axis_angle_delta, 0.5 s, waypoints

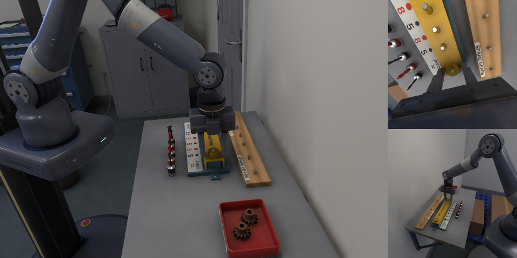R 556 105 62, 0 0 -100, 89 46 0, 44. Base. Camera 815 -479 502, -41 76 -50, 90 44 -7

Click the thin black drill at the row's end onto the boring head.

position: -3.0 -1.9 5.5; rotation: -0.16 0.11 0.98 0.5; gripper: 3.7
base: 0.0 0.0 0.0
